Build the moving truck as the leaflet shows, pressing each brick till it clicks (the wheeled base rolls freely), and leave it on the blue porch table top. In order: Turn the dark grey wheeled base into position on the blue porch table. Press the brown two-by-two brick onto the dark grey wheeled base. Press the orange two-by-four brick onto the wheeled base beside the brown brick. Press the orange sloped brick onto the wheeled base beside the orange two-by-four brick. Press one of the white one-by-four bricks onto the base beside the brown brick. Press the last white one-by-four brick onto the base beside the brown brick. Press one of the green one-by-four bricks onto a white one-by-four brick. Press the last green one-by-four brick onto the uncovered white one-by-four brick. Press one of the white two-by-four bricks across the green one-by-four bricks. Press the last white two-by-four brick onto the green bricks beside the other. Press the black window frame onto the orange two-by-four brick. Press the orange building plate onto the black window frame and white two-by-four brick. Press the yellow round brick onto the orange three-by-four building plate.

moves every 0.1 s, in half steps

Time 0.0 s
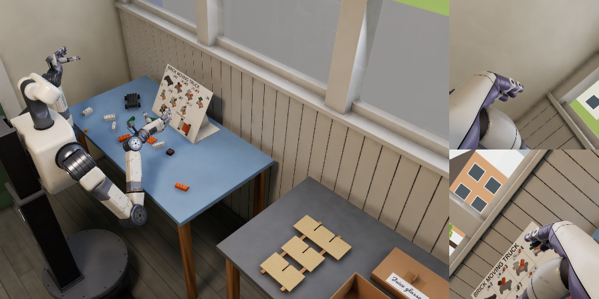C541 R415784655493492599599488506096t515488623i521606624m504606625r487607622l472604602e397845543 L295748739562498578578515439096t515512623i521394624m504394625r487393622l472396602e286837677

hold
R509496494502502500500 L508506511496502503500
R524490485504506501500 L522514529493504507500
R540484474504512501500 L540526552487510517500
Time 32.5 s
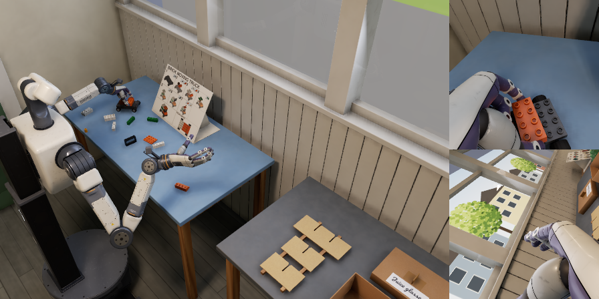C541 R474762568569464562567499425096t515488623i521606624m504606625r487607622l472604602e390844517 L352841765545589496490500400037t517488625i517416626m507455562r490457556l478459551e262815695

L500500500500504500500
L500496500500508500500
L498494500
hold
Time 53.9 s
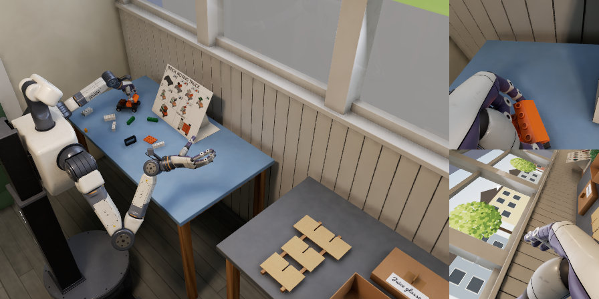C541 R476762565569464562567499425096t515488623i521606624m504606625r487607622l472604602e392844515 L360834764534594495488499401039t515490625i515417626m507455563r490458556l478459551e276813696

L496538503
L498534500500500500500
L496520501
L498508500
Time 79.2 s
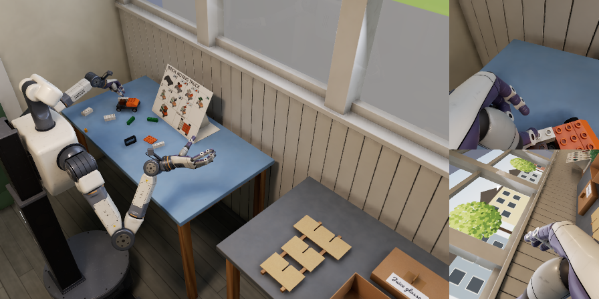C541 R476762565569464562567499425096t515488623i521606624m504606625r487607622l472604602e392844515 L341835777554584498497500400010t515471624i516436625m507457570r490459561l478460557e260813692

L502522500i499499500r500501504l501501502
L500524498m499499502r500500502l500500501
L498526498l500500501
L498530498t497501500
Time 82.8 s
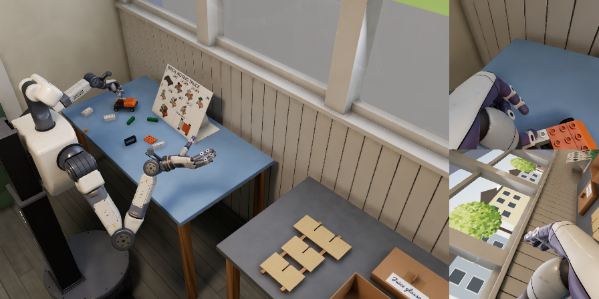C541 R476762565569464562567499425096t515488623i521606624m504606625r487607622l472604602e392844515 L339835777554584498497500400012t514472624i515433625m506456574r490460566l479461559e258813692

L505468493500504500500
L524458473500522502500
L544460449501544506500
L562472430502564510500t500501500
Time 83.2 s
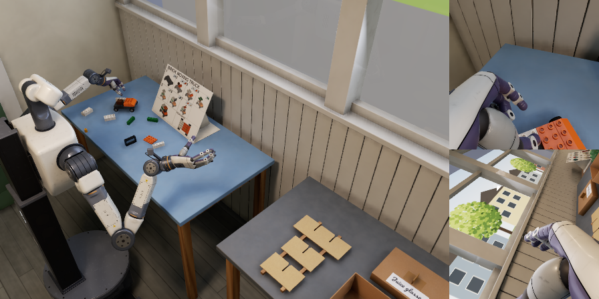C541 R476762565569464562567499425096t515488623i521606624m504606625r487607622l472604602e392844515 L343829772552585492484500401023t515479624i515427625m506456574r490460566l479461559e258810694

L571480420504574511500
L575490413504580511500
L579494410506580509500
L579498408505578507500
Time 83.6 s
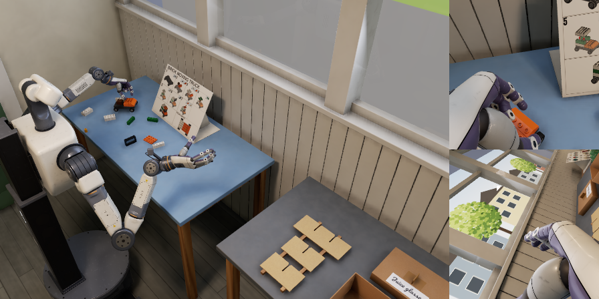C541 R476762565569464562567499425096t515488623i521606624m504606625r487607622l472604602e392844515 L356826755536589472438500422023t515480624i515427625m506456574r490460566l479461559e265809697

L580500406507576507500
L578502406509574506500
L580504406509574504500
L578508406509574504500
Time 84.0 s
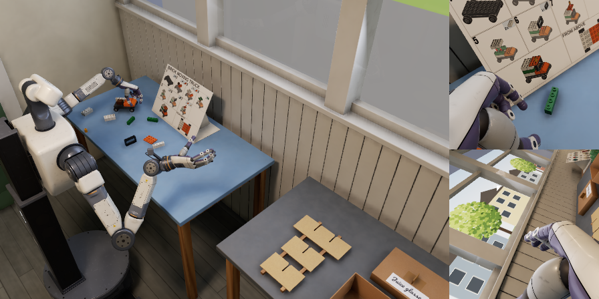C541 R476762565569464562566499425096t515488623i521606624m504606625r487607622l472604602e392844515 L370827737515592464408500461023t515480624i515427625m506456574r490460566l479461559e279809698

L578510406511572502500
L576510405511572502500
L576510405510570500500
L578512402510570498500
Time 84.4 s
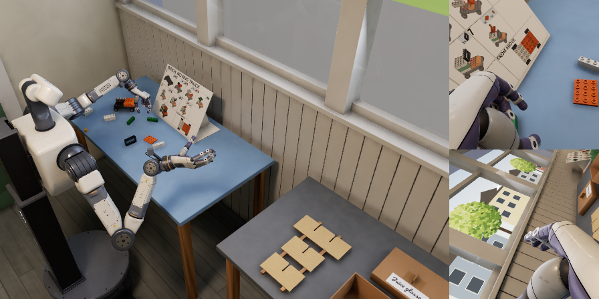C541 R476762565569464562566499425096t515488623i521606624m504606625r487607622l472604602e392844515 L384829718497595468400500509023t515480624i515427625m506456574r490460566l479461559e296808698

L576514405510570498500
L576516405509570496500
L576516405509568494500
L574520403509566494500
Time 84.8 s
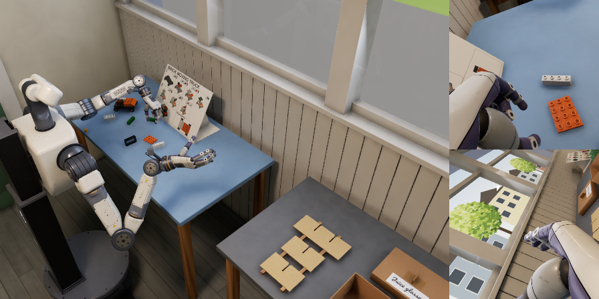C541 R476762565569464562566499425096t515488623i521606624m504606625r487607622l472604602e392844515 L399832700487597478416500554023t515480624i515427625m506456574r490460566l479461559e316806693

L572522405509566494500
L567522412507562493500
L559522422505554493500
L544520441503538495500
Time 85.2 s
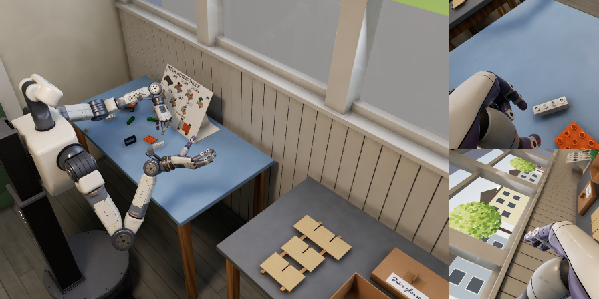C541 R476762565569464562566499425096t515488623i521606624m504606625r487607622l472604602e392844515 L411836683484598489444500583023t515480624i515427625m506456574r490460566l479461559e334801684

L531516458502522498500
L516508479
L506504491500502498500
hold
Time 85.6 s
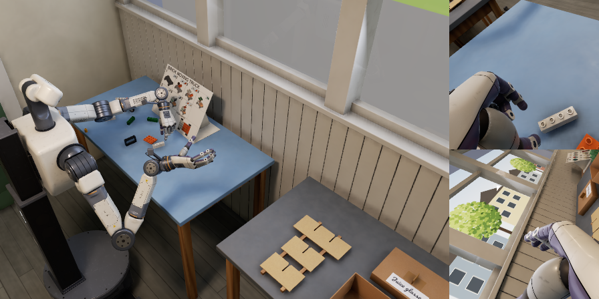C541 R476762565569464562567499425096t515488623i521606624m504606625r487607622l472604602e392844515 L416838677484598492453500588023t515480624i515427625m506456574r490460566l479461559e339800679

L500500502
hold
hold
hold
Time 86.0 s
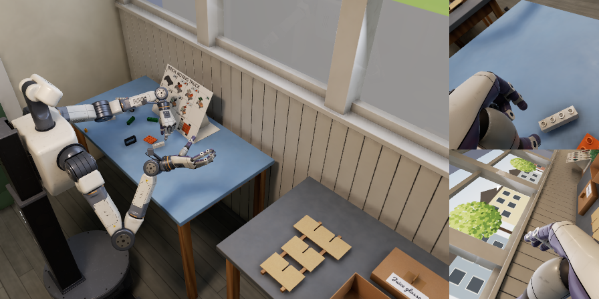C541 R476762565569464562567499425096t515488623i521606624m504606625r487607622l472604602e392844515 L416838677485598491453500588023t515480624i515427625m506456574r490460566l479461559e339800679

L495518495500502500500t500495500i500504500
L490534492500504500500
L486550490i500504500
L489548494502504500500t500496500i500504500
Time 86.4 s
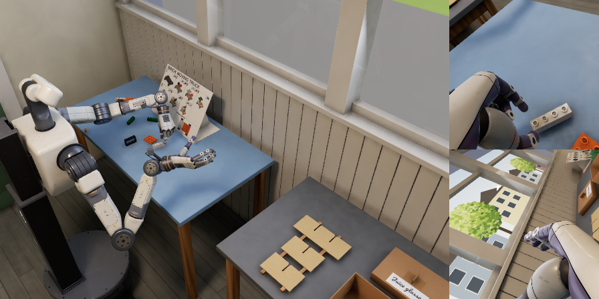C541 R476762565569464562567499425096t515488623i521606624m504606625r487607622l472604602e392844515 L414845676484598492455500589017t515475624i515430625m506456574r490460566l479461559e338803679

L493538497i500504500
L498524498t500496500i500504500
L500512498t500496500i500504500
Lt500496500i500504500
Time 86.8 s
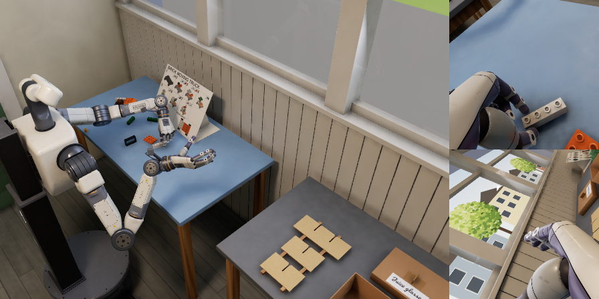C541 R476762565569464562567499425096t515488623i521606624m504606625r487607622l472604602e392844515 L413849676484599493456500590010t515470624i516435625m506456574r490460566l479461559e337806678

Lt500496500i500504500
Lt500496500i500504500
Lt500496500i500505500
Lt500496500i500505500
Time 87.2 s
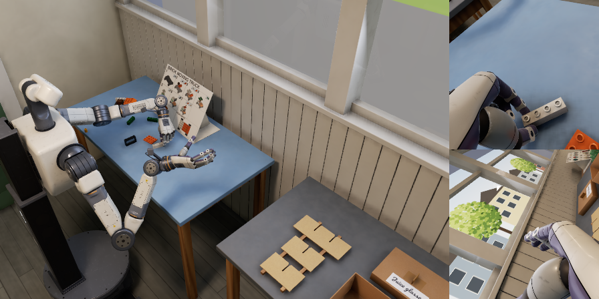C541 R476762565569464562567499425096t515488623i521606624m504606625r487607622l472604602e392844515 L413849675485599493456500590004t515467625i516439626m506456574r490460566l479461559e337806678

Lt500498499i500502499
Lt501494498i501506498m500500498r500500499l500500499
Lt501490496i502510496m500500497r500500497l500500497
Lt501489497l501500497
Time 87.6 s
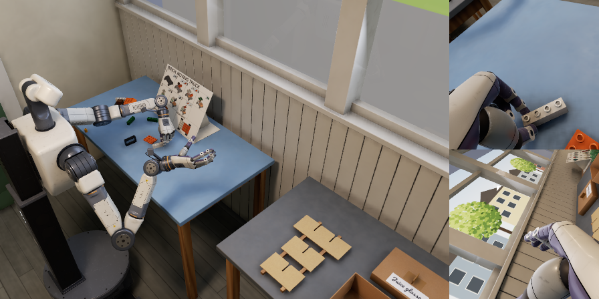C541 R476762565569464562567499425096t515488623i521606624m504606625r487607622l472604602e392844515 L413849676485599493456500590003t515466624i516440625m506456572r490460564l478461557e337806678

L498492502t501489497i502511497m500500497r500500497
L497474505i501510497m500500497r500500497l501499498e496488511
L485456517500486500500m500500497l501500498e471496530
L462442537500462500500i501511496m500500497r500500497l500500498
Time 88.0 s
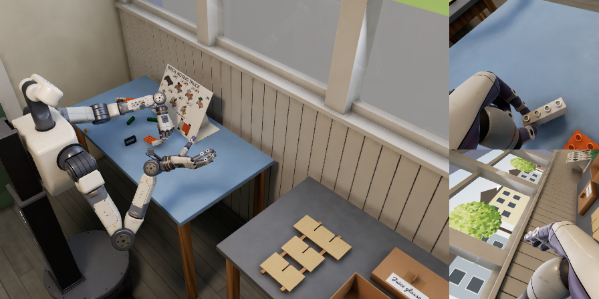C541 R476762565569464562567499425096t515488623i521606624m504606625r487607622l472604602e392844515 L412844677485599492451499587003t515465624i516440625m506456569r490460561l479460555e335804680

L438442560498440500500m500500497r500500497l500500498
L423448577500426500500
L416462585500420500500m500500497r500499498l500499498
L414470585500418500500
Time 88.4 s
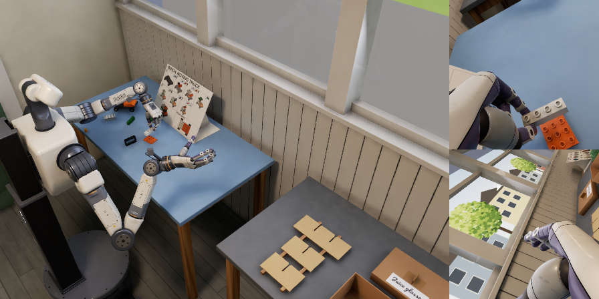C541 R476762565569464562567499425096t515488623i521606624m504606625r487607622l472604602e392844515 L397834692491599486416499554003t515466624i516440625m506456565r490459558l479460552e313811691

L412476585498418500500m500500497r500499498
L410482588498418500500
L409486590498420500500m500499498r499499499l500499499
L410488588500420500500
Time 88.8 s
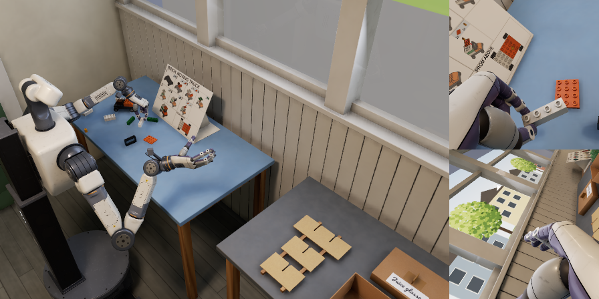C541 R476762565569464562567499425096t515488623i521606624m504606625r487607622l472604602e392844514 L380831709500598483400500502003t515466624i516440625m506455563r490458556l478459551e288814696

L408490588500420502500
L410494586500422502500r500499499
L410496588500422500500
L410500588500422500500
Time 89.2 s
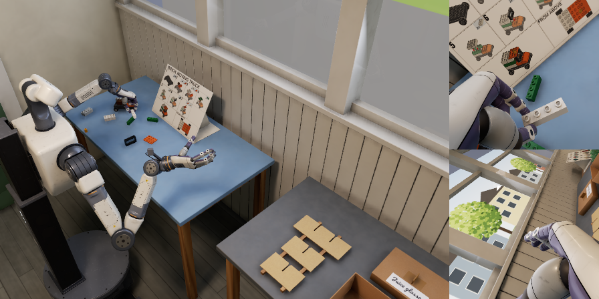C541 R476762565569464562567499425096t515488623i521606624m504606625r487607622l472604602e392844515 L363829727508598485413500451003t515466624i516440625m506455562r490458556l478458551e269812695

L410500588500422500500
L410502588500424502500
L412504585500424502500
L412508585500424502500
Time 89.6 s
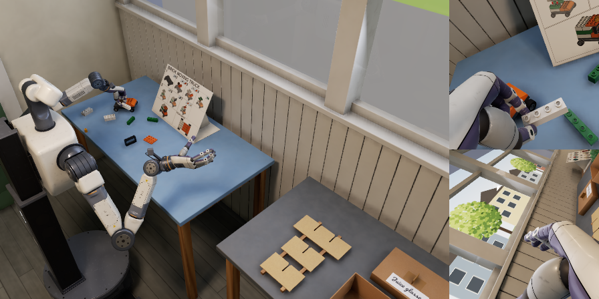C541 R476762565569464562567499425096t515488623i521606624m504606625r487607622l472604602e392844515 L346830744514599490449499414003t515466624i516440625m506455562r490457556l478458551e257810693

L414510583500426500500
L419512580500432500500
L433514567500446500500
L450514550500464502500
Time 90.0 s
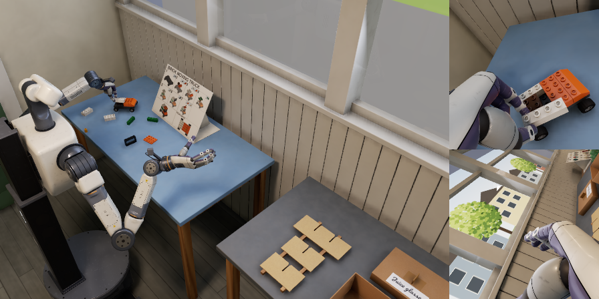C541 R476762565569464562567499425096t515488623i521606624m504606625r487607622l472604602e392844515 L332832759518598497488499401003t515466624i516440625m506455562r490457556l478458551e253809692

L471510528500480502500
L486504513
hold
hold
hold
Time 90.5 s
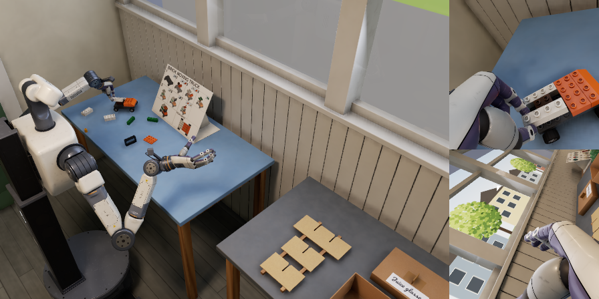C541 R476762565569464562567499425096t515488623i521606624m504606625r487607622l472604602e392844515 L329833761517599498494499400003t515466624i516440625m506455562r490457556l478458551e253809692

L502504500500498500500
L502512498500496498500
L500528498
L500540500
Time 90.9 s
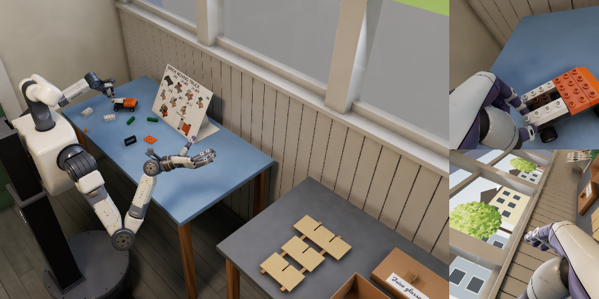C541 R476762565569464562567499425096t515488623i521606624m504606625r487607622l472604602e392844515 L329836761518598498495499400003t515466624i516440625m506455562r490457556l478458551e253810692

L502534502
L505518503
L503506504
L500504502
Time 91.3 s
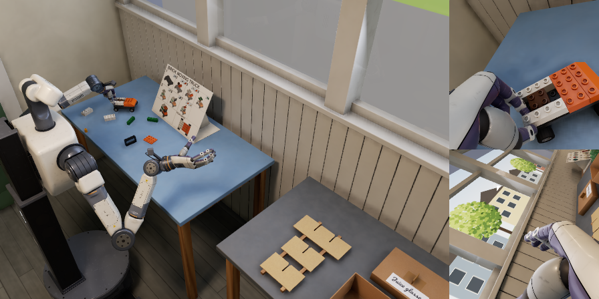C541 R476762565569464562567499425096t515488623i521606624m504606625r487607622l472604602e392844515 L330840762518598498495499400003t515466624i516440625m506455562r490457556l478458551e253811691

L500508500
L500510500
hold
hold
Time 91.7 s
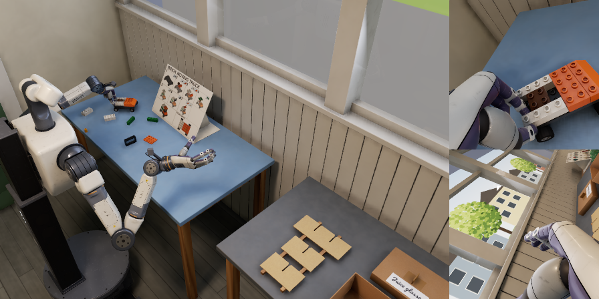C541 R476762565569464562567499425096t515488623i521606624m504606625r487607622l472604602e392844515 L330841762518598499495499400003t515466624i516440625m506455562r490457556l478458551e253812691

hold
Lt500494499i500505499
L500500500t500501500i500501500
L500498500t500502500i500498500
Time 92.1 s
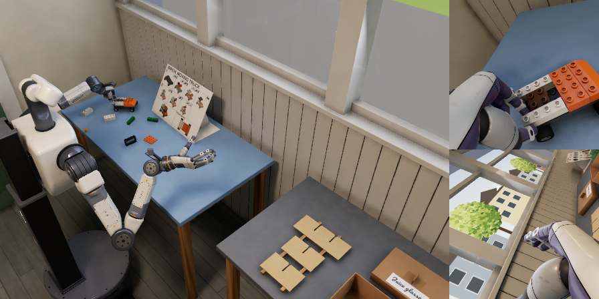C541 R476762565569464562567499425096t515488623i521606624m504606625r487607622l472604602e392844515 L330841762518598498495499400005t515467625i516439626m506455562r490457556l478458551e253812691

L500494500t500504500i500497500
L502482498
L505466495
L518462489t500501500m500501505r500500503l500502504
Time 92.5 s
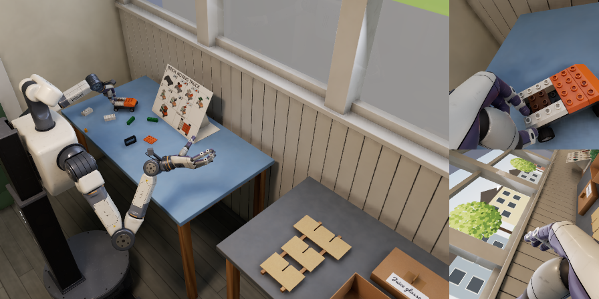C541 R476762565569464562567499425096t515488623i521606624m504606625r487607622l472604602e392844515 L330837761518598498495499400010t515470624i516436625m506455562r490457556l478458551e253811691

L529466480t500501500m500501504r500501503l500501503
L532484476i499499500m500501508r500502507l501502506
L527498479m500500505r500501504l501501504
L514512489m500500504l500500503
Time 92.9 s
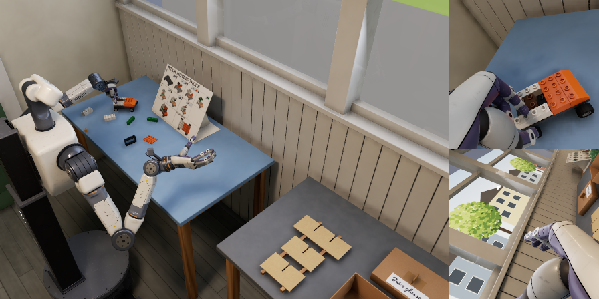C541 R476762565569464562567499425096t515488623i521606624m504606625r487607622l472604602e392844515 L336834757518598498496499400010t515471624i515435626m506456570r490459562l479461557e257812692

L506518497m500500502r500500502l500500502
L500524500m500500502
L500526500m500500502r500500502
L500530500498500500500m500500502r500500502l501500501e495502495
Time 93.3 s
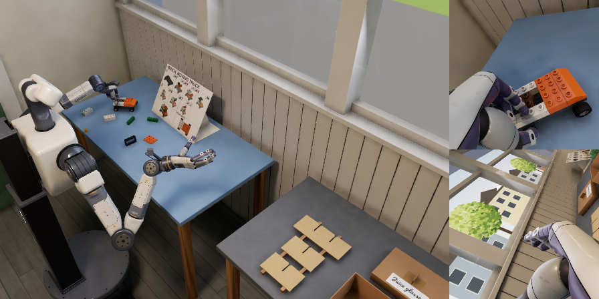C541 R476762565569464562567499425096t515488623i521606624m504606625r487607622l472604602e392844515 L336836757518598499495500400010t515471624i515436625m506456572r490459564l478461559e257813692

L500536500m500500502
L498534500i500499500
hold
L500524498
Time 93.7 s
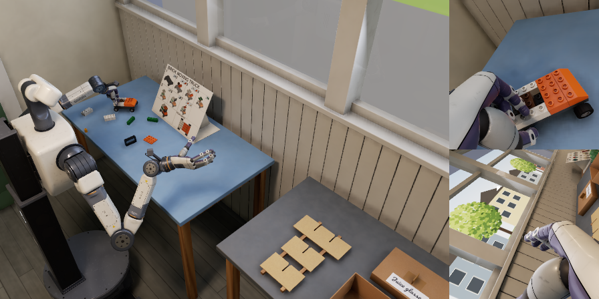C541 R476762564569464562567499425096t515488623i521606624m504606625r487607622l472604602e392843515 L336837757519598501496502400009t515471624i516437624m506456574r490459565l479461559e256812691

L499512496i499497502
L501500496i499496502
L502488498
L500488500
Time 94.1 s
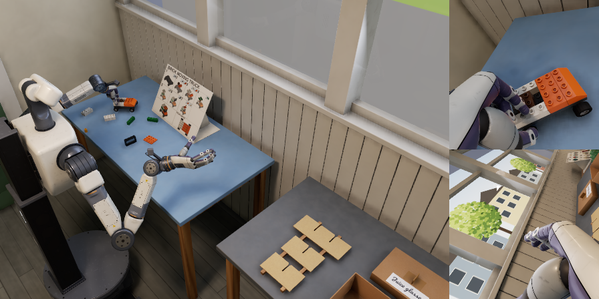C541 R476762565569464562567499425096t515488623i521606624m504606625r487607622l472604602e392844515 L336836757518598498495499400011t515471624i515434626m506456574r490459565l479461559e257812692

Li499500500
Li500501499
hold
L500500500
L502492500t500509500i500492500
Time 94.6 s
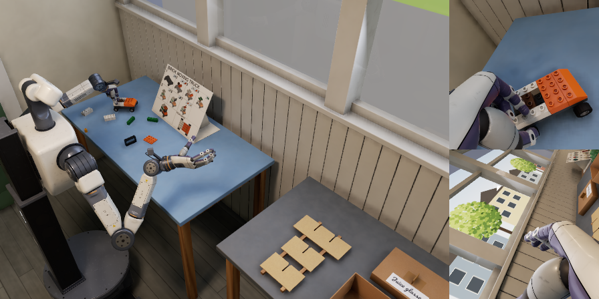C541 R476762565569464562567499425096t515488623i521606624m504606625r487607622l472604602e392843515 L336835757518598498495499400011t515471624i515435625m506456574r490459565l479461559e257811692

L504476497500502500500
L509470492499518496500
L518476487499544492500
L525488479498566490500
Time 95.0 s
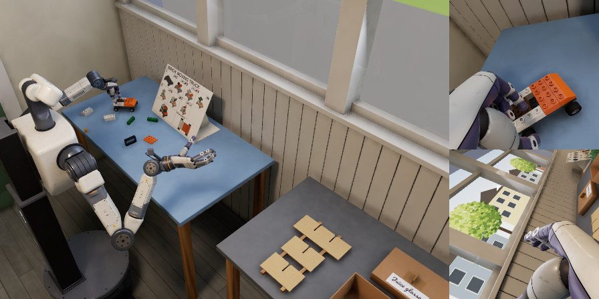C541 R476762565569464562567499425096t515488623i521606624m504606625r487607622l472604602e392843515 L339830755520598494477498403023t515480624i515427625m506456574r490459565l479461559e256810693

L530496476498576488500
L534502475496580489500
L536506475492582489500
L538508473492580489500
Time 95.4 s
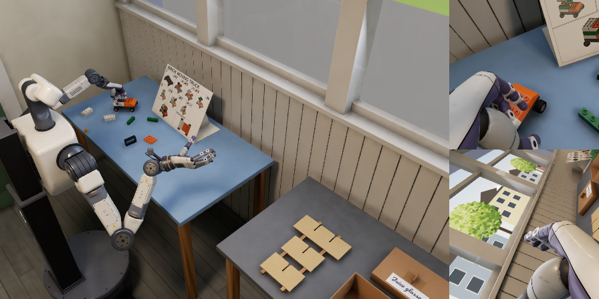C541 R476762565569464562567499425096t515488623i521606624m504606625r487607622l472604602e392843515 L345831749519596479431498428023t515480624i515427625m506456574r490459565l479461559e255808693

L540512472490580490500
L540514472488580492500
L542516472489582494500
L543518470489582496500
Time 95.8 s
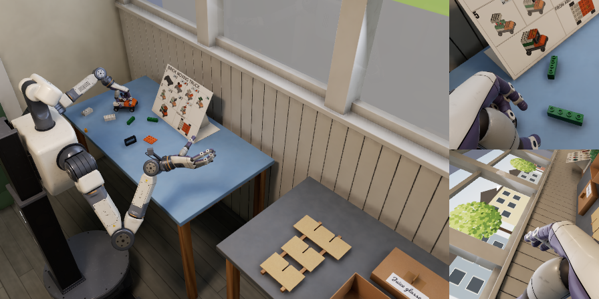C541 R476762565569464562566499425096t515488623i521606624m504606625r487607622l472604602e392843515 L352833743509593464404499473023t515480624i515427625m506456574r490459565l479461559e269809697

L545520469489582496500
L543518470487578498500
L540520472490570500500
L532518476492558501500
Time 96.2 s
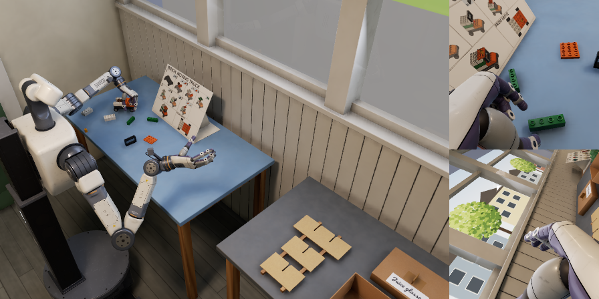C541 R476762565569464562566499425096t515488623i521606624m504606625r487607622l472604602e392843515 L359837737490590457403500523023t515480624i515427625m506456574r490459565l479461559e292803701

L525516481494542501500
L514510487498524502500
L505506495
hold
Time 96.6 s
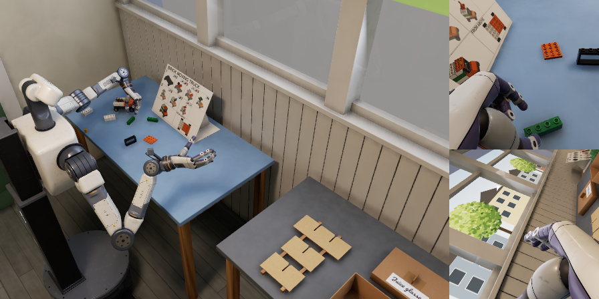C541 R476762565569464562567499425096t515488623i521606624m504606625r487607622l472604602e392843515 L362839735483589458407500538023t515480624i515427625m506456574r490459565l479461559e304797701

hold
hold
L496516491t501494500i500505500
L492532481
L489546474t500494500i500505500
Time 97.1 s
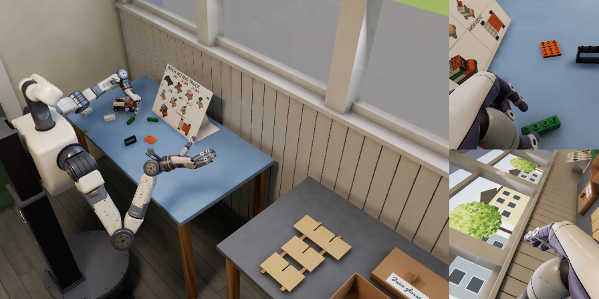C541 R476762565569464562567499425096t515488623i521606624m504606625r487607622l472604602e392843515 L361842733482589458407499537017t515476624i515430625m506456574r490459565l479461559e302800700

L492544477498500498500t500495500i500505500
L495536483t500496500i500505500
L497522494t500496500i500505500
L500510498t500496500i500505500
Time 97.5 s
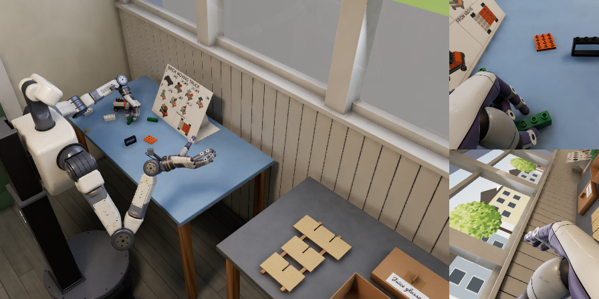C541 R476762565569464562567499425096t515488623i521606624m504606625r487607622l472604602e392843515 L360848730483589458407500538009t515471624i515436625m506456574r490459565l479461559e298806698

Lt499496500i500505500
Lt499496500i500505500
Lt500495500i501506500
Lt501497499i501504499
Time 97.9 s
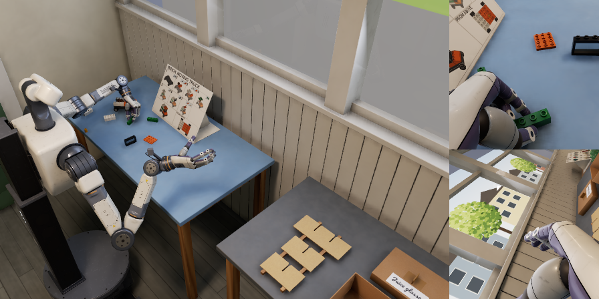C541 R476762565569464562567499425096t515488623i521606624m504606625r487607622l472604602e392843515 L360849730483589458407500537004t515468625i515440626m506456574r490459565l479461559e298806698

Lt501492497i501508497m500500498r500500499l500500498
Lt501488495i502511495m500500497r500500497
L498492502t501488496m500500497l501500497
L499476504i502511496m500500497r500500497
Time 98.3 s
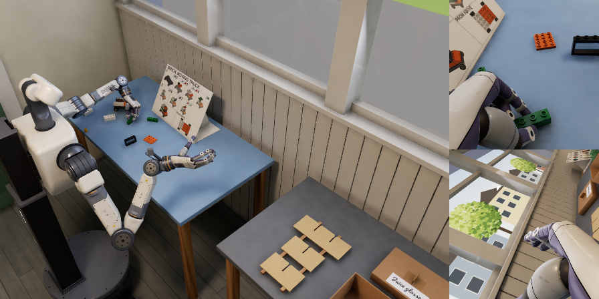C541 R476762565569464562567499425096t515488623i521606624m504606625r487607622l472604602e392843515 L360849730483589457407500538003t515467624i516441625m506456571r490459563l479461557e298806698

L492458514500486500500m500500497r500500497l501500498
L483448528500460500500m500500497l500500498
L470448544500438500500m500500497r500500497l500500498
L463454554500426500500
